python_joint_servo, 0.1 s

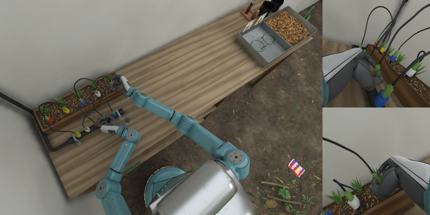R joints 65 0 -41 51 -9 -24 116, 785 -7 137, 59 74 -32, 80 -58 11, 3, tips 19 33 107, 19 57 107, 7 46 62. L joints 53 11 -65 84 -35 -93 158, 653 121 74, 94 -10 -33, -14 -98 -10, 3, tips 20 -34 106, 18 -58 107, 6 -45 63. Torso joints 267. Base. Camera 241 79 1047, 26 -26 -93, -56 -82 7
right.servo_j([1.129, 0.006, -0.714, 0.882, -0.163, -0.416, 2.030])
right.gripper.move(0.003)
right.move_thumb(0.019, 0.033, 0.107)
right.move_index(0.019, 0.057, 0.107)
right.move_middle(0.007, 0.046, 0.062)
left.servo_j([0.928, 0.191, -1.130, 1.463, -0.607, -1.617, 2.760])
left.gripper.move(0.003)
left.move_thumb(0.020, -0.034, 0.106)
left.move_index(0.018, -0.058, 0.107)
left.move_middle(0.006, -0.045, 0.063)
torso.move(0.267)
base.move(0.000, 0.000, 0.000)

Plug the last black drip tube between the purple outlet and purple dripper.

right.servo_j([1.120, -0.011, -0.697, 0.843, -0.223, -0.378, 2.047])
right.gripper.move(0.000)
right.move_thumb(0.018, 0.049, 0.098)
right.move_index(0.022, 0.041, 0.096)
right.move_middle(0.007, 0.045, 0.062)
left.servo_j([0.940, 0.188, -1.163, 1.427, -0.605, -1.614, 2.779])
left.gripper.move(0.000)
left.move_thumb(0.020, -0.050, 0.098)
left.move_index(0.022, -0.043, 0.097)
